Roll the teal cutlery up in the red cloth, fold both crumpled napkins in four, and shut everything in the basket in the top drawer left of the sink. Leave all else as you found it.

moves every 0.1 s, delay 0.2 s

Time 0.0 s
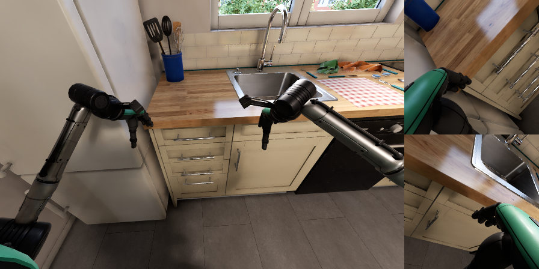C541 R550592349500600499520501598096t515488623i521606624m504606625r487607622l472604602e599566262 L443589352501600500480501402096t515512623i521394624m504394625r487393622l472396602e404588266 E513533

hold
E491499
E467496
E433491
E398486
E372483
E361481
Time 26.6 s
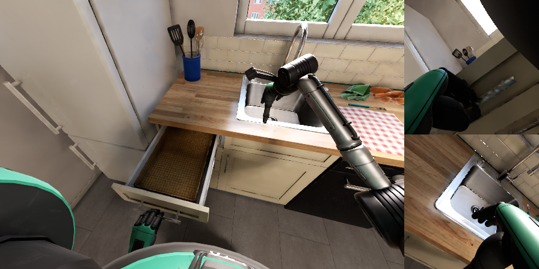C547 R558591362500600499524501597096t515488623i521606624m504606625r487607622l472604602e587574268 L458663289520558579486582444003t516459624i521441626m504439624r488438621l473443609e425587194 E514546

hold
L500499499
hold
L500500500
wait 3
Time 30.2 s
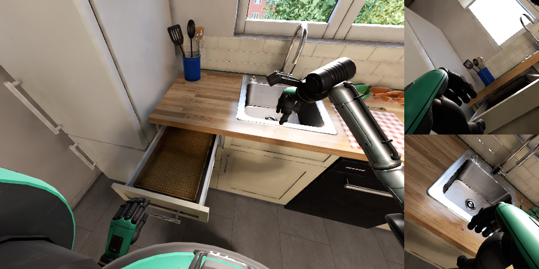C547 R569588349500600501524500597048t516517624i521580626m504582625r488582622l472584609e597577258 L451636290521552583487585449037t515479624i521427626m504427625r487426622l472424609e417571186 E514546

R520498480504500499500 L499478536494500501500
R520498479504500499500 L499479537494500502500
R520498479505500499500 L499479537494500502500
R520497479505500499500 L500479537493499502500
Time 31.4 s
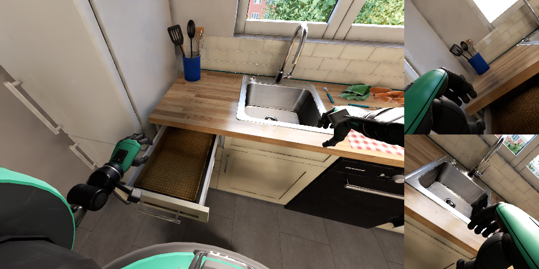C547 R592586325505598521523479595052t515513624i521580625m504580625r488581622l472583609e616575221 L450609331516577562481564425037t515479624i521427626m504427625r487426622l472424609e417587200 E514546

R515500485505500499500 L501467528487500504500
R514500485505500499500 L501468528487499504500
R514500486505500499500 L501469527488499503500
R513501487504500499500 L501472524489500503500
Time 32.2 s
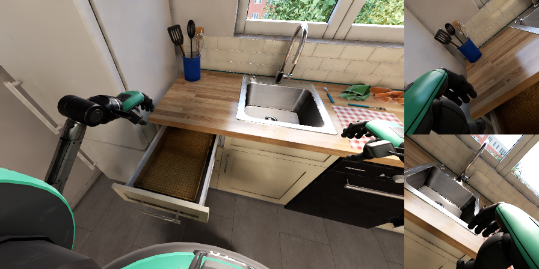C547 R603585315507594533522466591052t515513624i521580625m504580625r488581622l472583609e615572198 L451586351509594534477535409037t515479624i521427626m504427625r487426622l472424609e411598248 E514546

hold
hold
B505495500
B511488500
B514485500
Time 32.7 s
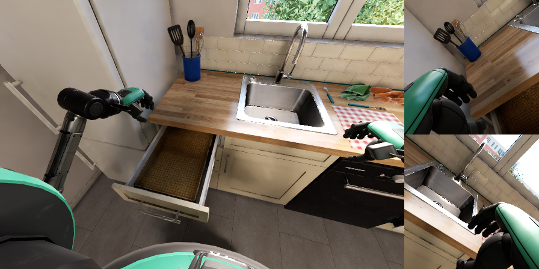C547 R604586314508594533523466591052t515513624i521580625m504580625r488581622l472583609e615573197 L451585352509594533477534409037t515479624i521427626m504427625r487426622l472424609e410598252 E514546

B509490500
hold
B501499500
B501499500
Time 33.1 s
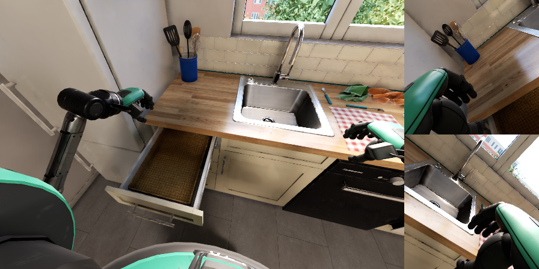C547 R603586314508594533523466591052t515513624i521580625m504580625r488581622l472583609e613573196 L450585351508594533477534409037t515479624i521427626m504427625r487426622l472424609e409598251 E514546

B502498500
B503496500
B504495500
B505495500
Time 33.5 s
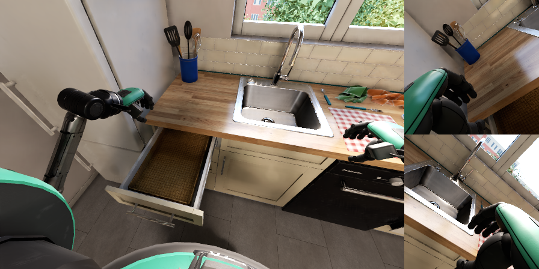C547 R604585314509594533523466591052t515513624i521580625m504580625r488581622l472583609e616573198 L451585352509594534478535409037t515479624i521427626m504427625r487426622l472424609e412598253 E514546

B505495500
B505494500
B506494500
B507493500
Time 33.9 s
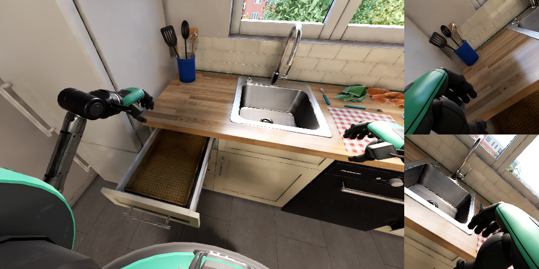C547 R604586314508594533523466591052t515513624i521580625m504580625r488581622l472583609e614573197 L450585352508594533477534409037t515479624i521427626m504427625r487426622l472424609e410598252 E514546

B507492500
B507492500
B507492500
R499499499 B507492500
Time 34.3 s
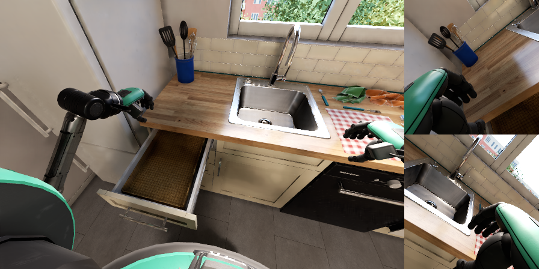C547 R604586314508594533523466591052t515513624i521580625m504580625r488581622l472583609e615573197 L451585352509594533477534409037t515479624i521427626m504427625r487426622l472424609e410598252 E514546

B508491500
B508491500
B508491500
B508492500
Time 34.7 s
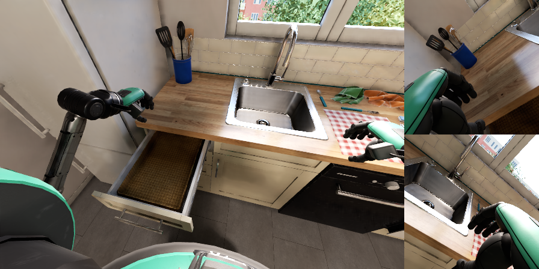C547 R604586314508594533523466591052t515513624i521580625m504580625r488581622l472583609e615573197 L451585352509594533477535409037t515479624i521427626m504427625r487426622l472424609e411598252 E514546

B508492500
B507493500
B506493500
B506493500
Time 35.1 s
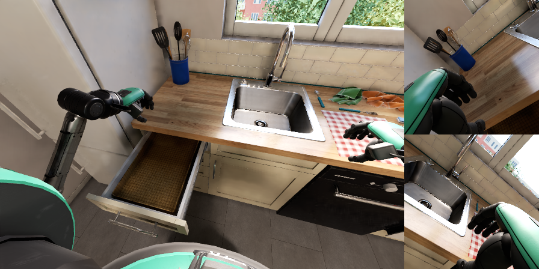C547 R604586314508594533523466591052t515513624i521580625m504580625r488581622l472583609e615573197 L451585352508594533477534409037t515479624i521427626m504427625r487426622l472424609e410598252 E514546

B506493500
B506494500
B505495500
B504496500
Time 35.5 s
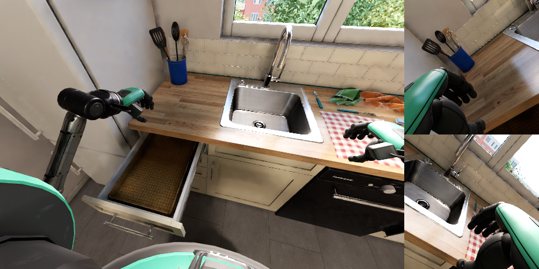C547 R604586314508594533523466591052t515513624i521580625m504580625r488581622l472583609e615573197 L451585352509594533477534409037t515479624i521427626m504427625r487426622l472424609e410598252 E514546

B503496500
B503497500
B502498500
hold
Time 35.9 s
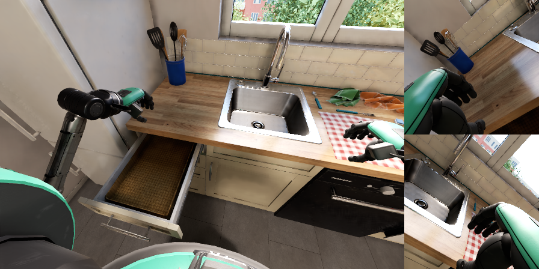C547 R604586314508594533523466591052t515513624i521580625m504580625r488581622l472583609e615573196 L451585352509594533477534409037t515479624i521427626m504427625r487426622l472424609e410598252 E514546

B500499500
hold
hold
B501499500
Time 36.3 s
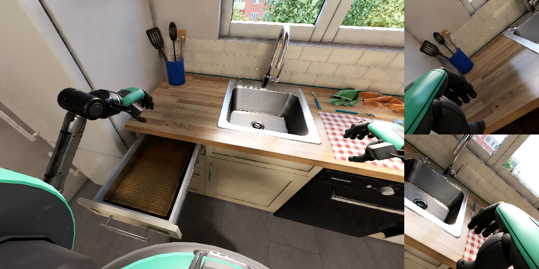C547 R604586314508594533523466591052t515513624i521580625m504580625r488581622l472583609e614573196 L451585352509594533477534409037t515479624i521427626m504427625r487426622l472424609e410598252 E514546

hold
B501499500
B501499500
B502498500
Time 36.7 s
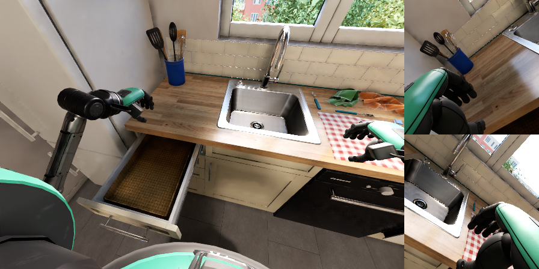C547 R604586314508594533523466591052t515513624i521580625m504580625r488581622l472583609e615573197 L451585352509594533477534409037t515479624i521427626m504427625r487426622l472424609e410598252 E514546

B502498500
B502497500
B502497500
B503497500
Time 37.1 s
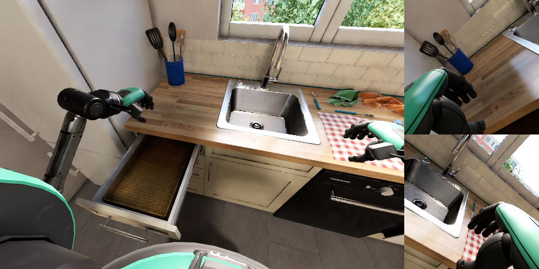C547 R604586314508594533523466591052t515513624i521580625m504580625r488581622l472583609e615573197 L451585352509594533477534409037t515479624i521427626m504427625r487426622l472424609e410598252 E514546

B503497500
B503497500
B503497500
B504497500
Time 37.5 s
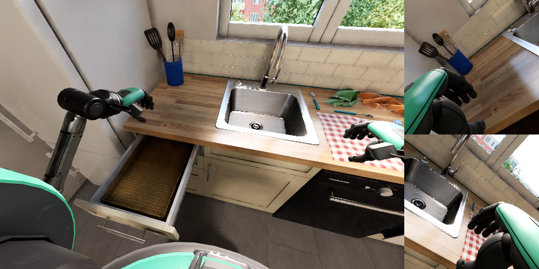C547 R604586314508594533523466591052t515513624i521580625m504580625r488581622l472583609e615573197 L451585352509594533477534409037t515479624i521427626m504427625r487426622l472424609e410598252 E514546

B504496500
B503496500
B503496500
B504496500
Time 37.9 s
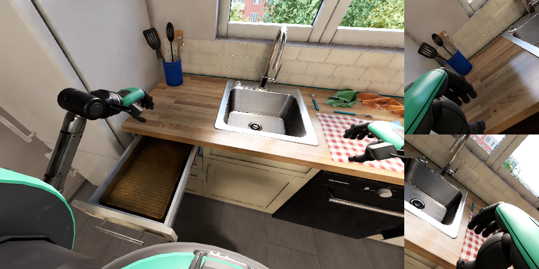C547 R604586314508594533523466591052t515513624i521580625m504580625r488581622l472583609e615573197 L451585352509594533477534409037t515479624i521427626m504427625r487426622l472424609e410598252 E514546

B504496500
B504495500
B504495500
B504496500
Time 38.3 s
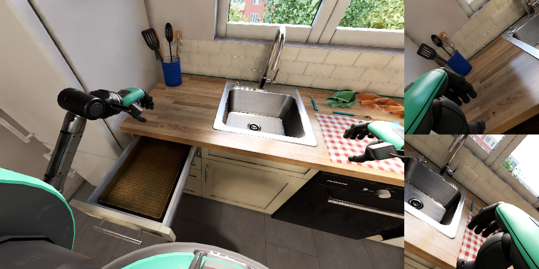C547 R604586314508594533523466591052t515513624i521580625m504580625r488581622l472583609e615573197 L451585352509594533477535409037t515479624i521427626m504427625r487426622l472424609e410598252 E514546

B504496500
B504496500
B504495500
B504496500
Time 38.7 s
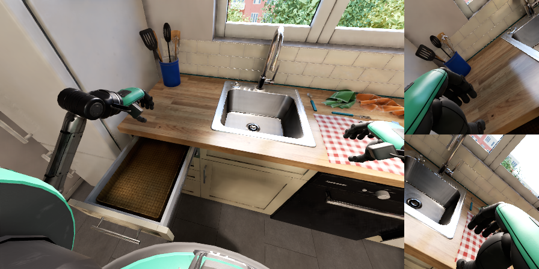C547 R604586314508594533523466591052t515513624i521580625m504580625r488581622l472583609e615573197 L451585352509594533477534409037t515479624i521427626m504427625r487426622l472424609e410598252 E514546

B504496500
B504496500
B503496500
B503496500
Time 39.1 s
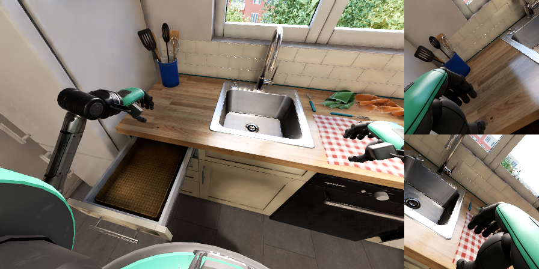C547 R604586314508594533523466591052t515513624i521580625m504580625r488581622l472583609e614573197 L451585352509594533477534409037t515479624i521427626m504427625r487426622l472424609e410598252 E514546

B503497500
B503496500
B503497500
B503497500
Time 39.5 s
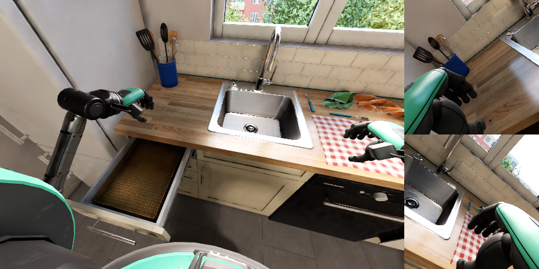C547 R604586314508594533523466591052t515513624i521580625m504580625r488581622l472583609e615573197 L451585352509594533477534409037t515479624i521427626m504427625r487426622l472424609e410598252 E514546

B503497500
B502497500
B502498500
B502498500
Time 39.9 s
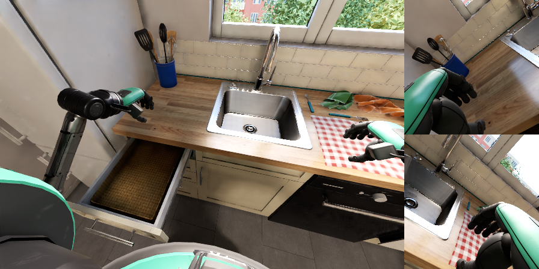C547 R604586314508594533523466591052t515513624i521580625m504580625r488581622l472583609e615573196 L451585352509594533477534409037t515479624i521427626m504427625r487426622l472424609e410598252 E514546

hold
B502498500
hold
hold
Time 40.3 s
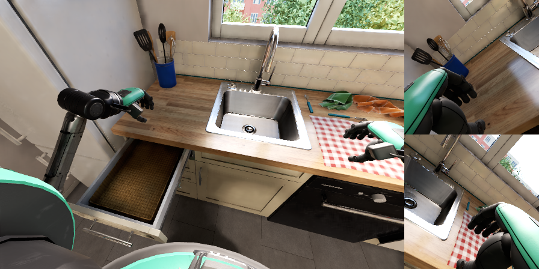C547 R604586314508594533523466591052t515513624i521580625m504580625r488581622l472583609e615573197 L451585352509594533477534409037t515479624i521427626m504427625r487426622l472424609e410598252 E514546

B500499500
hold
B501499500
B506494500
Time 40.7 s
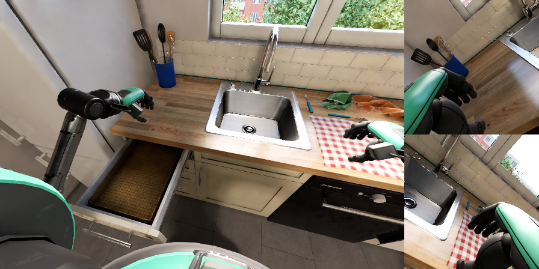C547 R604586314508594533523466591052t515513624i521580625m504580625r488581622l472583609e615573196 L451585352509594533477534409037t515479624i521427626m504427625r487426622l472424609e410598252 E514546

B516483500
B526471500
B533464500
B535462500
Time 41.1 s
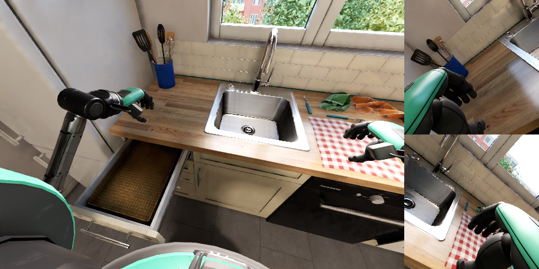C547 R604585314509594533523465591052t515513624i521580625m504580625r488581622l472583609e617573198 L451585352509594534478535409037t515479624i521427626m504427625r487426622l472424609e413598253 E514546

B532466500
B524474500
B513486500
B504493500
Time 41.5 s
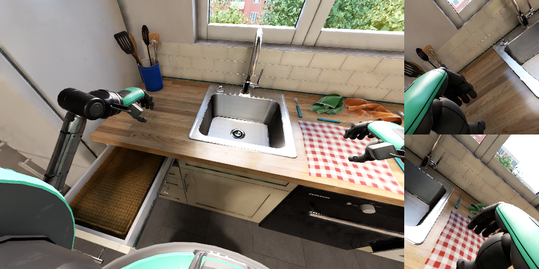C548 R603587314508594533523466591052t515513624i521580625m504580625r488581622l472583609e612573196 L450585351508594533477534409037t515479624i521427626m504427625r487426622l472424609e408598251 E514546

B501493500
B502487500
B503480500
B504472500
